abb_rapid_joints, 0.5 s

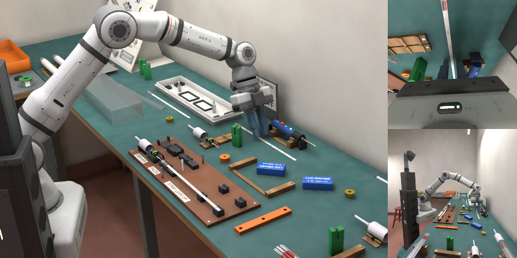R joints 71 41 78 -26 61 95, 183 -638 20, -35 -17 -92, 44 -90 -1, 18. Torso joints 305. Base. Camera -1293 -430 761, 90 -1 -43, -5 -100 -8
MoveAbsJ [71.5,41.1,77.8,-26.3,61.1,95.2], vmax, fine, tool0;
g_MoveTo 17.9;
Set_torso [305.1];
Set_base [0.0,0.0,0.0];

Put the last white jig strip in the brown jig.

MoveAbsJ [71.5,41.4,78.4,-26.3,60.1,95.1], vmax, fine, tool0;
g_MoveTo 0.1;
Set_base [-0.1,0.0,0.0];
